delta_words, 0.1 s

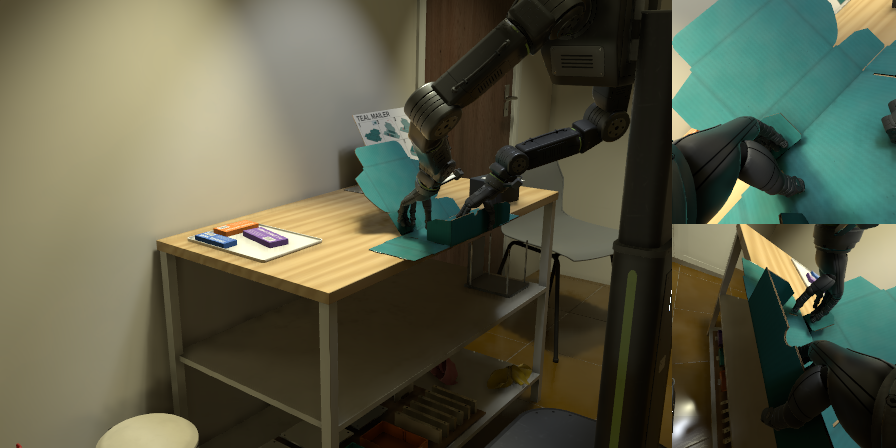R 383 523 1791, 6 100 0, -100 6 -2, 59, tips 13 8 104, 17 82 104, 3 78 104, -10 71 102, -23 72 92. L 220 501 1758, 12 99 3, 61 -5 -79, 47, tips 13 -15 106, 17 -73 107, 3 -76 105, -10 -83 102, -24 -83 89. Base. Camera 1339, 0 27 96, 100 1 0

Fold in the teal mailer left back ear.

R right 5 down 8 tipright 2 close 15t500501500i500493501m500498501r500500500l500501500 L left 15 up 12 near 35 tipnear 1 cw 4 tipright 2 open 25t500518498i501489497m500495500r500500500l501500500 B500500500
